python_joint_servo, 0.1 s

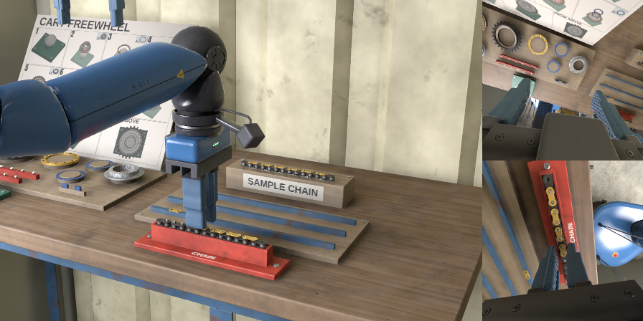R joints 28 -6 107 0 -101 -108, 363 -368 59, 0 0 -100, -99 17 0, 16. L joints -28 50 65 0 -115 28, 616 -67 294, 0 0 -100, 0 -100 0, 94. Torso joints 806. Base. Camera -433 -676 420, 91 29 -31, 30 -95 0
right.servo_j([0.491, -0.098, 1.871, -0.003, -1.769, -1.891])
right.gripper.move(0.016)
left.servo_j([-0.485, 0.878, 1.130, 0.000, -2.008, 0.486])
left.gripper.move(0.094)
torso.move(0.806)
base.move(0.000, 0.000, 0.000)

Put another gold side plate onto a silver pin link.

right.servo_j([0.422, -0.044, 1.819, -0.004, -1.773, -1.823])
left.servo_j([-0.485, 0.881, 1.122, 0.000, -2.004, 0.485])
